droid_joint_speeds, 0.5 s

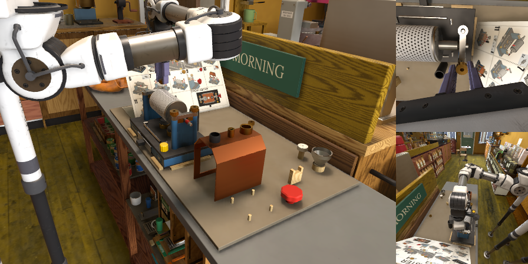R joints 2 97 -84 110 -82 93 -102, 514 377 191, 0 0 -100, -52 86 0, 23. Torso joints 663. Base. Camera 395 -601 494, 22 86 -46, 97 -24 2

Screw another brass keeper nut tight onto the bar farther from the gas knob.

[0.00, -0.02, -0.04, 0.02, -0.03, -0.03, 0.02, 1.00, 0.000, 0.000, 0.000, 0.000]
